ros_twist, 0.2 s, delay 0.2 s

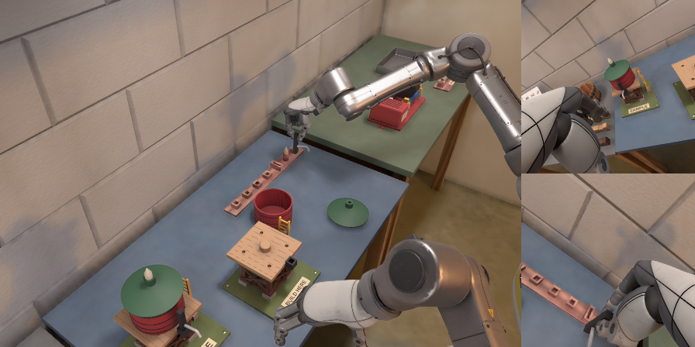R 725 -425 183, -1 0 -100, 93 -37 -1, 0, tips 17 39 134, 18 61 135, 7 48 69, -11 45 61. L 556 301 330, 0 0 -100, -100 0 0, 104, tips 9 10 133, 25 -112 135, 6 -113 135, -11 -113 131. Base. Camera 558 683 969, 19 -74 -64, -97 -24 -1

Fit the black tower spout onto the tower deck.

right_twist: {linear: {x: -0.035, y: 0.227, z: 0.051}, angular: {x: 0.00, y: 0.00, z: 0.00}}
right_gripper: {position: 0.001}
right_thumb: {thumb_x: 0.000, thumb_y: 0.000, thumb_z: 0.000}
right_index: {index_x: 0.000, index_y: 0.000, index_z: 0.000}
right_middle: {middle_x: 0.000, middle_y: 0.000, middle_z: 0.000}
right_ring: {ring_x: 0.000, ring_y: 0.000, ring_z: 0.000}
left_twist: {linear: {x: 0.000, y: 0.002, z: -0.001}, angular: {x: 0.00, y: 0.00, z: 0.00}}
left_gripper: {position: 0.104}
left_thumb: {thumb_x: 0.000, thumb_y: 0.000, thumb_z: 0.000}
left_index: {index_x: 0.000, index_y: 0.000, index_z: 0.000}
left_middle: {middle_x: 0.000, middle_y: 0.000, middle_z: 0.000}
left_ring: {ring_x: 0.000, ring_y: 0.000, ring_z: 0.000}
cmd_vel: {linear: {x: 0.000, y: 0.000}, angular: {z: 0.00}}
